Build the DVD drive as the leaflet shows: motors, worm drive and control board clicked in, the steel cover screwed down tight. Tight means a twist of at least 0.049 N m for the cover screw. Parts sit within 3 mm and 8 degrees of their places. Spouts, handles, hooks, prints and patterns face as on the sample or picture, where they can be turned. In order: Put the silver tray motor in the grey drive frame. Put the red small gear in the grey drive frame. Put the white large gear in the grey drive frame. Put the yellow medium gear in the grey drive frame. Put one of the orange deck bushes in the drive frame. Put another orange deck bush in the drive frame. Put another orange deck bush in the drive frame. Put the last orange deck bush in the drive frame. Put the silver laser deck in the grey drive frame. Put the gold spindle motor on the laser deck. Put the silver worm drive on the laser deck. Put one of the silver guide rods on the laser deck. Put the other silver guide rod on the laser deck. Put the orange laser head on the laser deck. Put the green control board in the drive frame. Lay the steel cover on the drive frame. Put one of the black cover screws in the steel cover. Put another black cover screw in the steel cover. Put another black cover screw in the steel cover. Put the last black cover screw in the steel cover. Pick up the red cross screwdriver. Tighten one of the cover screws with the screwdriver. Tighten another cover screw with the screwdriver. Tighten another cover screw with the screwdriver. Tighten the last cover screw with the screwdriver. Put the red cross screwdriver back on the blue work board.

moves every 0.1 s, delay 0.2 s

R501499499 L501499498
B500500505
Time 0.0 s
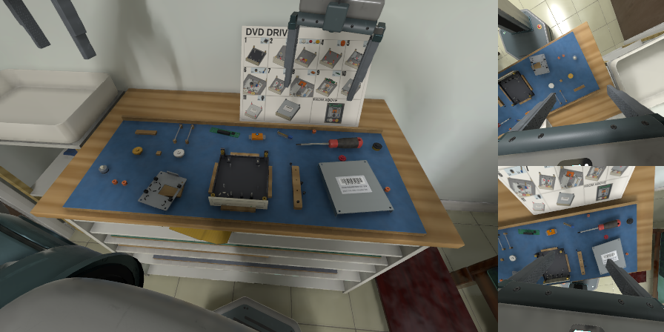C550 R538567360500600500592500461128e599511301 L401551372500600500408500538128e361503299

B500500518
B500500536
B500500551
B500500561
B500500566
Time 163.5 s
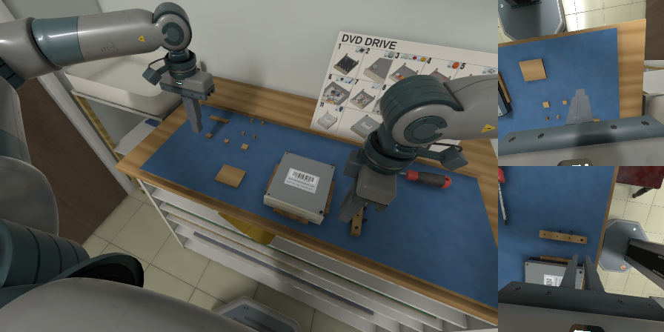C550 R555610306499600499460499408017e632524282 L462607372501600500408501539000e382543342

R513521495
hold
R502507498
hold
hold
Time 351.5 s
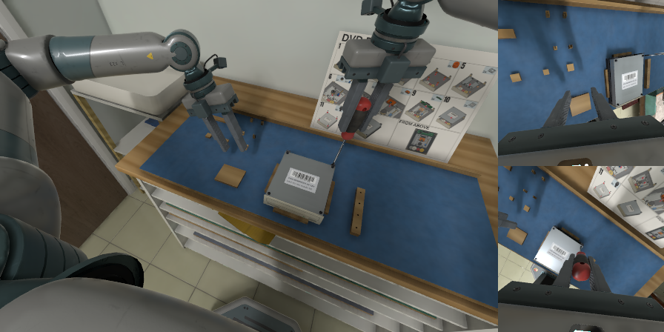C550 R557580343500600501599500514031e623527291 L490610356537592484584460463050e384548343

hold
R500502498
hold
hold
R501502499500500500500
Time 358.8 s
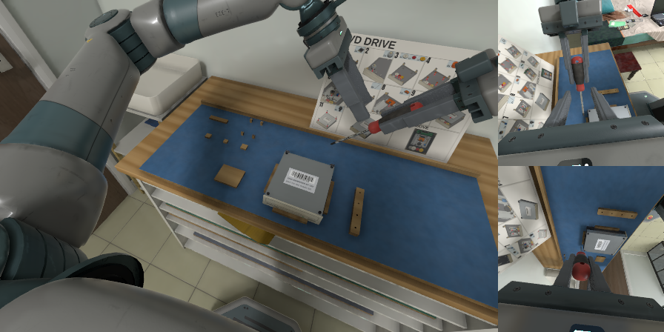C550 R572575342441575528458501409031e655540251 L561570346563574475462501408050e437544363

L519523490
L518522491
L515518492
L511513494
L506507496
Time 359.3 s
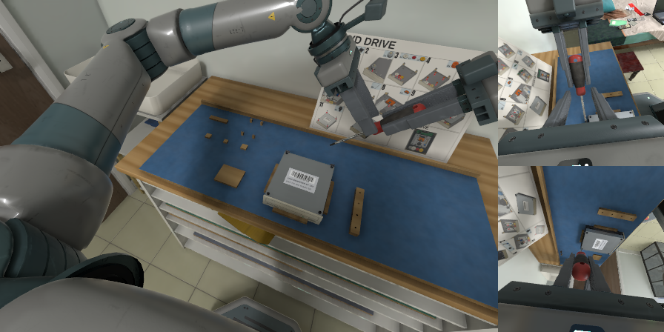C550 R572575341437573526463502407031e656543251 L568578343563574475462501408050e443548363

L502503498500500500460
L500500499500500500460
L500499499500500500460
L499499499500500500490
L499499499500500500490
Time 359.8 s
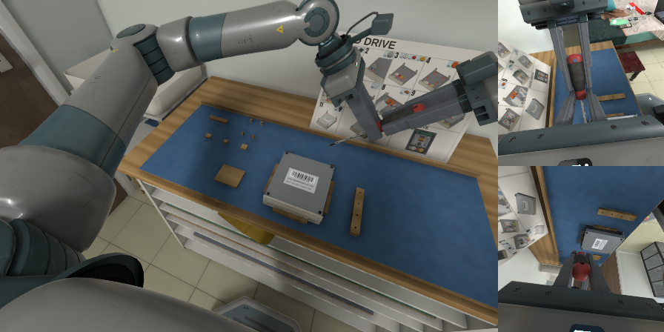C550 R572575341437573526463501407031e656543251 L571582342563574475462501408026e446550364

L499499499500500500490
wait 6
R497499501 L498499499
L497499499
hold
hold
hold
R499499500500500499524
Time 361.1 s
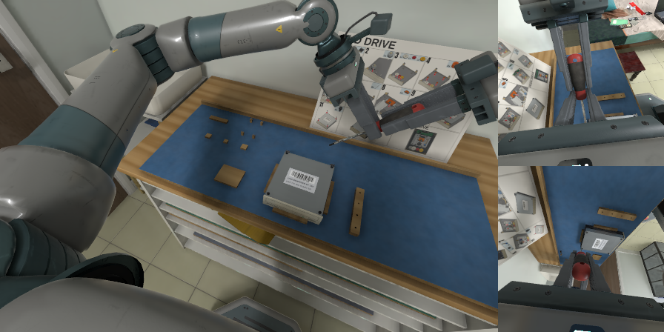C550 R572575341437573526464501407031e656543251 L571582342563574475462501407025e446550364

hold
hold
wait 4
R502495498
R507489496
R516479492
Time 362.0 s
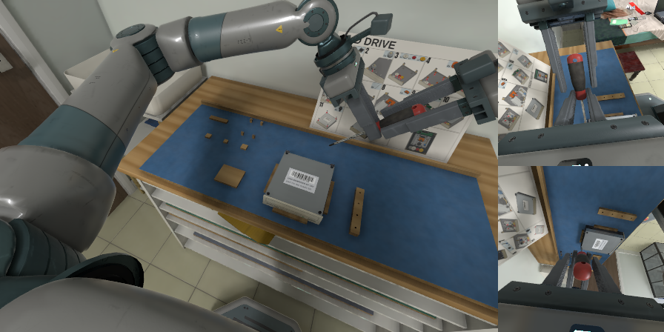C550 R572575341437574526464502407055e655542252 L571582342563574475462501408025e446550364

R524469488
R534465481499500498500 L501500499
R541465473498500495500 L504502499501500502500
R543480461496500489500e507482471 L509505499502500505500
R544498451493500483500e507482468 L515507499504500508500
